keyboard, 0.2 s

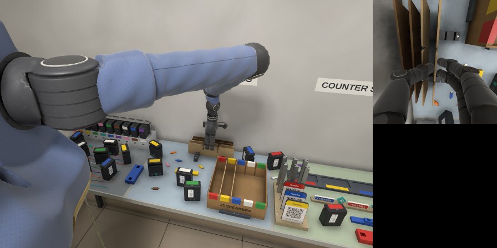R 132 835 1145, -1 100 1, -27 0 -96, 4, tips 0 -12 175, 15 15 178, -15 15 178. Base. Camera 923, -1 51 86, 100 1 0

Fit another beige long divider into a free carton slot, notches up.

> x4 thumb 0 3 -1 index 0 -1 -1 middle 0 -3 0
